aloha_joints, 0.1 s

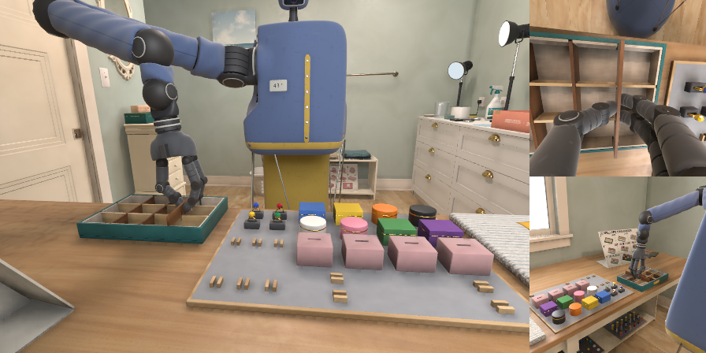R joints 112 51 -122 126 -64 5 73, 607 -244 819, 0 13 -99, 0 99 13, 0, tips 0 -11 176, 15 10 177, -15 10 177. Torso joints 585. Base. Camera 1246 64 1059, -95 -16 -26, -15 99 -2
[1.959, 0.887, -2.123, 2.203, -1.114, 0.087, 1.270, 0.00, 0.000, -0.011, 0.176, 0.015, 0.010, 0.177, -0.015, 0.010, 0.177, 0.585, 0.000, 0.000, 0.000]

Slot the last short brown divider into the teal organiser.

[1.952, 0.889, -2.126, 2.202, -1.110, 0.082, 1.249, 0.00, 0.000, 0.008, 0.166, 0.015, -0.004, 0.170, -0.015, -0.004, 0.171, 0.585, 0.000, 0.000, 0.000]
